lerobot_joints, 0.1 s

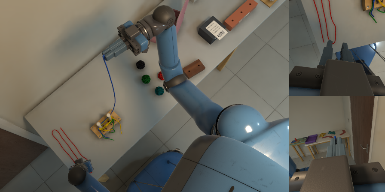R joints 16 46 116 99 -92 -18, 511 -109 1579, 11 99 3, 99 -11 0, 2. L joints 6 -10 113 8 -89 -29, 426 220 968, 25 -11 -96, -40 -91 0, 22. Torso joints 845. Base. Camera 156 73 2366, 22 -21 -95, -69 -72 0
{"right_j1.pos": 15.5, "right_j2.pos": 46.2, "right_j3.pos": 115.6, "right_j4.pos": 99.4, "right_j5.pos": -91.6, "right_j6.pos": -18.1, "right_grip.pos": 2, "left_j1.pos": 6.0, "left_j2.pos": -10.1, "left_j3.pos": 113.3, "left_j4.pos": 7.9, "left_j5.pos": -89.4, "left_j6.pos": -29.0, "left_grip.pos": 23, "t1.pos": 844.9, "forward.pos": 0.0, "left.pos": 0.0, "turn_left.pos": 0.0}

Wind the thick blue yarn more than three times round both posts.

{"right_j1.pos": 9.7, "right_j2.pos": 41.4, "right_j3.pos": 124.4, "right_j4.pos": 94.3, "right_j5.pos": -89.9, "right_j6.pos": -14.2, "right_grip.pos": 0, "left_j1.pos": 6.1, "left_j2.pos": -10.0, "left_j3.pos": 113.2, "left_j4.pos": 8.0, "left_j5.pos": -89.3, "left_j6.pos": -29.1, "left_grip.pos": 23, "t1.pos": 845.1, "forward.pos": 0.0, "left.pos": -0.1, "turn_left.pos": 0.0}
